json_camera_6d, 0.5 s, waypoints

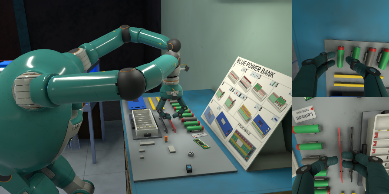R 103 86 1112, 4 95 31, -99 8 -11, 6, tips 0 -14 129, 12 10 130, -12 10 130. L 141 -29 1426, 2 95 31, 14 31 -94, 25, tips 0 22 145, 12 -21 146, -12 -21 146. Base. Camera 481, -2 -95 -32
{"right": {"position": [0.103, 0.086, 1.112], "rotation": [0.129, 0.308, -0.943, -0.991, 0.076, -0.111], "gripper": 0.006, "thumb": [0.000, -0.014, 0.129], "index": [0.012, 0.010, 0.130], "middle": [-0.012, 0.010, 0.130]}, "left": {"position": [0.141, -0.029, 1.426], "rotation": [0.991, -0.058, 0.124, 0.135, 0.309, -0.941], "gripper": 0.025, "thumb": [0.000, 0.022, 0.145], "index": [0.012, -0.021, 0.146], "middle": [-0.012, -0.021, 0.146]}, "base": [0.000, 0.000, 0.000]}

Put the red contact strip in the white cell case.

{"right": {"position": [0.103, 0.100, 1.124], "rotation": [0.129, 0.306, -0.943, -0.991, 0.069, -0.113], "gripper": 0.006, "thumb": [0.000, -0.012, 0.129], "index": [0.012, 0.011, 0.130], "middle": [-0.012, 0.011, 0.130]}, "left": {"position": [0.141, -0.030, 1.426], "rotation": [0.991, -0.058, 0.124, 0.136, 0.309, -0.941], "gripper": 0.026, "thumb": [0.000, 0.022, 0.145], "index": [0.012, -0.021, 0.147], "middle": [-0.012, -0.021, 0.147]}, "base": [0.000, 0.000, 0.000]}
